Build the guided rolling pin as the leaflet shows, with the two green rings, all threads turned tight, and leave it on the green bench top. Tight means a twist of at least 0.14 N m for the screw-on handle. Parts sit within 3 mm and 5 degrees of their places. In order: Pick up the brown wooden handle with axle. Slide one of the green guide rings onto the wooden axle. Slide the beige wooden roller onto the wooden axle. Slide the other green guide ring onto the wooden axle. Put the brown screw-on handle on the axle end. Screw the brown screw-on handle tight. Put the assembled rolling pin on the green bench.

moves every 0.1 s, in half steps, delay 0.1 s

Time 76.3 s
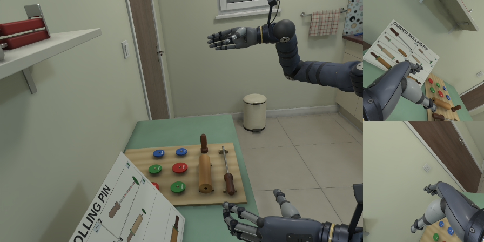C527 R528542477408512463463501593096t515488623i521606624m504606625r487607622l472604602e616591519 L527601344472522593596502529096t515512623i521394624m504394625r487393622l472396602e616653300

hold
R500494500 L500494500
R500480500e500482500 L500482500e500482500
R500464500e500464500 L500466500e502464499
R502452499e497456499 L502452499e497454499
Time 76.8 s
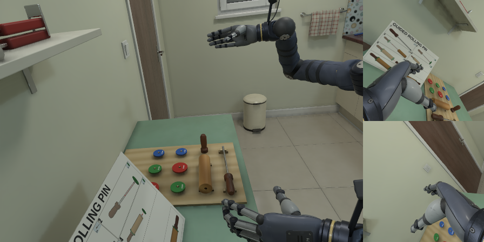C527 R528539477408512463463501593096t515488623i521606624m504606625r487607622l472604602e615589519 L526598344472522593596502529096t515512623i521394624m504394625r487393622l472396602e616652300

R502450499e495456498 L502450499e493456498
R500454500e496458500 L500452500e495458498
R498462501e500460500 L500460500e500460500
R500466500e504462500 L500466500e505462502
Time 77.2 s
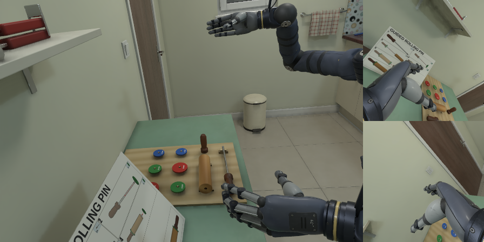C527 R528529477408512463463501593096t515488623i521606624m504606625r487607622l472604602e615580519 L527588344472522593596502529096t515512623i521394624m504394625r487393622l472396602e615642299

R502476499e510466503 L500476500e512468504
hold
R500498500
hold
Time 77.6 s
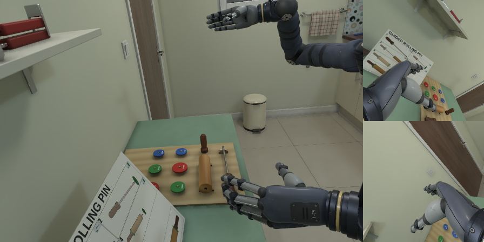C527 R528525477408512463463501593096t515488623i521606624m504606625r487607622l472604602e616573519 L527584344472522593596502529096t515512623i521394624m504394625r487393622l472396602e617636300

hold
hold
L502498499 B503500498
B514500491
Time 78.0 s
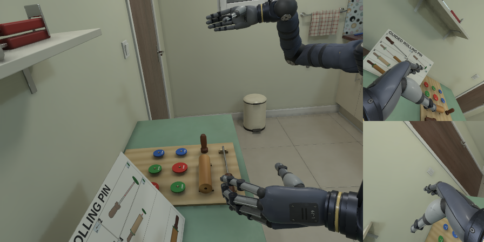C527 R528525477408512463463501593096t515488623i521606624m504606625r487607622l472604602e616573519 L527584344472522593596502529096t515512623i521394624m504394625r487393622l472396602e616636300

B529500481
B540499474
R485508506 B543499472
L493502505 B537499476
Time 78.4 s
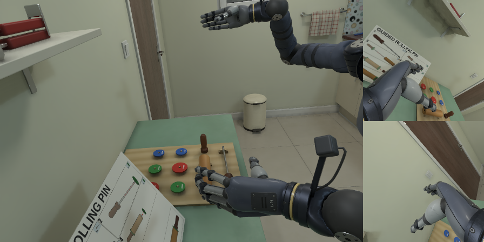C527 R523524484406512468468501595096t515488623i521606624m504606625r487607622l472604602e611573522 L515584351476522595597502524096t515512623i521394624m504394625r487393622l472396602e602636303

B522500486
R515492494 L513494495
hold
hold
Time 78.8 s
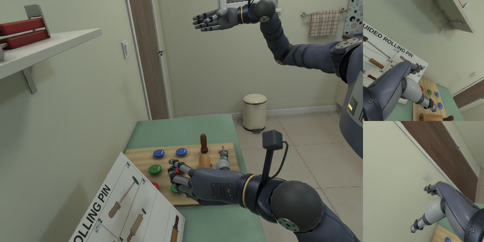C527 R515526493405512472472502596096t515488623i521606624m504606625r487607622l472604602e608573525 L501585360481522596598502519096t515512623i521394624m504394625r487393622l472396602e587636307

L498500501
hold
hold
hold
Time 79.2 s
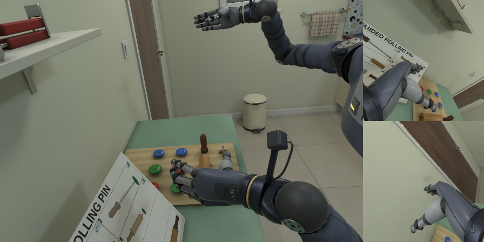C527 R516525492405512472472501596096t515488623i521606624m504606625r487607622l472604602e608573525 L502584359481522596598502520096t515512623i521394624m504394625r487393622l472396602e588636307

hold
hold
hold
hold
